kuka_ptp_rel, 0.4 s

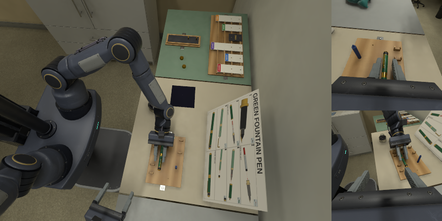R joints 20 25 -17 117 49 68 31, 375 -205 166, 15 86 -49, 99 -17 0, 88. L joints -4 63 0 92 62 41 39, 493 -49 37, 0 -82 -57, -100 0 0, 26. Torso joints 528. Base. Camera 575 -185 895, -9 40 -91, 99 14 -4

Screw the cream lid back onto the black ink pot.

R: PTP_REL {A1 -5.35, A2 7.07, A3 5.45, A4 5.33, A5 13.22, A6 -9.35, A7 -7.22}
L: PTP_REL {A1 -10.95, A2 -9.36, A3 -12.57, A4 3.40, A5 -6.59, A6 1.94, A7 28.82}
L: GRIP(55.9)
